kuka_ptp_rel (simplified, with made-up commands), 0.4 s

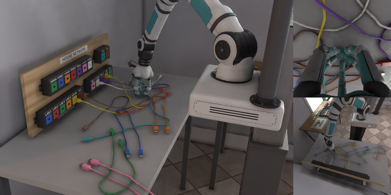R joints 37 49 99 9 29 125, 519 -318 27, 10 2 -99, -98 -18 -10, 31, tips 0 -23 147, 22 -7 147, 14 19 146, -14 19 146, -22 -7 147. Torso joints 731. Base. Camera -9 1155 707, 29 -86 -41, -94 -33 3

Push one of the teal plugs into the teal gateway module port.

PTP_REL {A1 -0.75, A2 1.72, A3 -1.54, A4 -2.74, A5 0.44, A6 3.32}
GRIP(31.2)
